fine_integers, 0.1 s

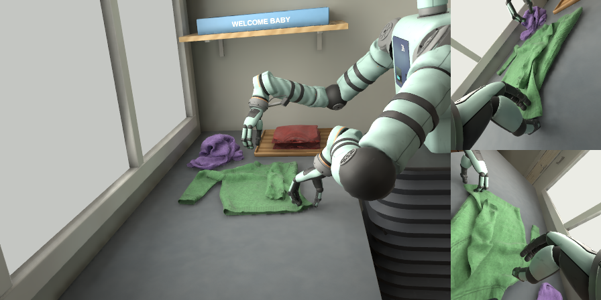R 508 -139 877, 0 0 -100, 50 87 0, 23, tips 13 22 105, 17 57 105, 4 57 105. L 340 110 795, 1 1 -100, -97 26 -1, 29, tips 13 -18 104, 18 -60 105, 3 -60 105. Base. Camera 324 1092 1290, 21 -92 -32, -98 -19 -9
50845,-13903,87735,8092,30343,12,2271,1298,2155,10466,1733,5671,10501,374,5701,10529,34002,11014,79470,-19011,24840,-41,2930,1297,-1784,10418,1762,-5996,10492,344,-5953,10470,0,0,0

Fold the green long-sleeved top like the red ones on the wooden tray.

50879,-13889,87741,8093,30342,2,2289,1267,2200,10445,1732,5670,10503,335,5782,10541,33957,11047,79136,-19028,24895,74,2156,1297,-2242,10425,1764,-5594,10490,344,-5548,10470,4,-27,0
